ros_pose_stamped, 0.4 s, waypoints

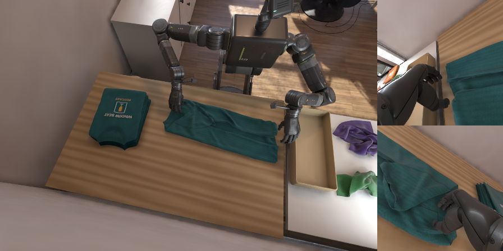R 349 -390 17, 2 16 -99, 99 -16 -1, 36, tips 14 21 125, 21 72 125, 4 72 125, -12 73 122, -27 75 109. L 503 178 88, 4 1 -100, -99 -16 -4, 56, tips 15 -11 124, 21 -82 125, 4 -82 125, -12 -83 121, -28 -85 109. Base. Camera 926 -271 1070, -40 -5 -92, -10 99 -1
right_pose: {position: {x: 0.3489, y: -0.3901, z: 0.0173}, orientation: {x: -0.758, y: -0.648, z: -0.058, w: 0.054}}
right_gripper: {position: 0.0360}
right_thumb: {thumb_x: 0.0143, thumb_y: 0.0211, thumb_z: 0.1247}
right_index: {index_x: 0.0206, index_y: 0.0724, index_z: 0.1254}
right_middle: {middle_x: 0.0040, middle_y: 0.0719, middle_z: 0.1248}
right_ring: {ring_x: -0.0125, ring_y: 0.0725, ring_z: 0.1216}
right_little: {little_x: -0.0271, little_y: 0.0751, little_z: 0.1090}
left_pose: {position: {x: 0.5035, y: 0.1776, z: 0.0877}, orientation: {x: -0.761, y: 0.649, z: -0.011, w: 0.016}}
left_gripper: {position: 0.0558}
left_thumb: {thumb_x: 0.0149, thumb_y: -0.0115, thumb_z: 0.1242}
left_index: {index_x: 0.0210, index_y: -0.0822, index_z: 0.1253}
left_middle: {middle_x: 0.0038, middle_y: -0.0823, middle_z: 0.1254}
left_ring: {ring_x: -0.0124, ring_y: -0.0827, ring_z: 0.1214}
left_little: {little_x: -0.0277, little_y: -0.0848, little_z: 0.1092}
base: {forward: 0.0000, left: 0.0000, turn_left: 0.000}

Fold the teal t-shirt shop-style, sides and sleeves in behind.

right_pose: {position: {x: 0.3485, y: -0.3900, z: 0.0158}, orientation: {x: -0.758, y: -0.647, z: -0.057, w: 0.054}}
right_gripper: {position: 0.0573}
right_thumb: {thumb_x: 0.0113, thumb_y: 0.0006, thumb_z: 0.1256}
right_index: {index_x: 0.0211, index_y: 0.0722, index_z: 0.1253}
right_middle: {middle_x: 0.0040, middle_y: 0.0721, middle_z: 0.1249}
right_little: {little_x: -0.0270, little_y: 0.0755, little_z: 0.1091}
left_pose: {position: {x: 0.5038, y: 0.1775, z: 0.0874}, orientation: {x: -0.761, y: 0.649, z: -0.011, w: 0.016}}
left_gripper: {position: 0.0562}
left_thumb: {thumb_x: 0.0149, thumb_y: -0.0114, thumb_z: 0.1242}
left_index: {index_x: 0.0209, index_y: -0.0826, index_z: 0.1253}
left_middle: {middle_x: 0.0038, middle_y: -0.0827, middle_z: 0.1253}
left_ring: {ring_x: -0.0124, ring_y: -0.0829, ring_z: 0.1214}
left_little: {little_x: -0.0277, little_y: -0.0849, little_z: 0.1091}
base: {forward: 0.0001, left: 0.0002, turn_left: 0.000}
